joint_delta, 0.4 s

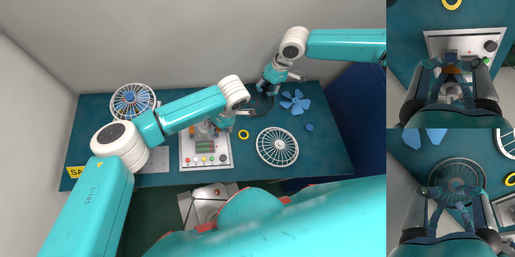R joints 64 55 -79 88 82 -70 -43, 485 -295 96, -1 1 -100, 0 100 1, 30, tips 0 -22 123, 21 0 123, 0 21 123, -21 0 123. L joints 66 3 -70 76 61 -93 111, 384 -57 101, 2 5 -100, -87 -49 -4, 20, tips 0 16 121, 16 0 121, 0 -17 121, -17 0 121. Torso joints 518. Base. Camera 168 91 694, 37 -9 -93, -29 -96 -2

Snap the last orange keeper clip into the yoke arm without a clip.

R496512507496506497540501t500500500i500500500m500500500r500500500 L501500496499497498501496t500501500i501500500m500499500r499500500 B500500500
